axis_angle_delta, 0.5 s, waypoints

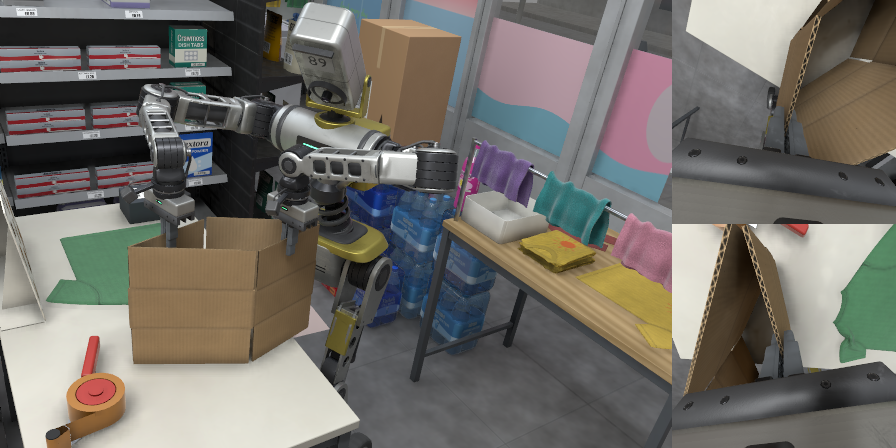R 501 -93 271, 0 0 -100, -11 -99 0, 3. L 334 102 271, 0 0 -100, -10 -99 0, 3. Base. Camera 1302 777 956, -77 -45 -46, -55 83 12

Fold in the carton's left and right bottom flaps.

right position: -6.7 -3.3 0.0; rotation: 0.02 -0.05 -1.00 7.9; gripper: 0.0
left position: 6.3 2.1 0.2; rotation: -0.03 0.06 -1.00 8.1; gripper: 0.0
base: -0.1 0.0 0.0
